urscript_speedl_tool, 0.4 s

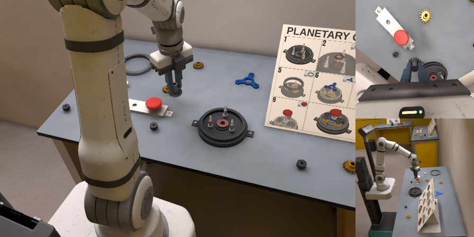R -52 573 727, 0 100 0, 83 0 56, 17. Camera 710, -5 70 71, 100 7 0

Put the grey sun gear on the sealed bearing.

speedl(in_tool([-0.129, 0.084, 0.002, 0.01, 0.00, -0.69]), a=5)
rq_move(237)
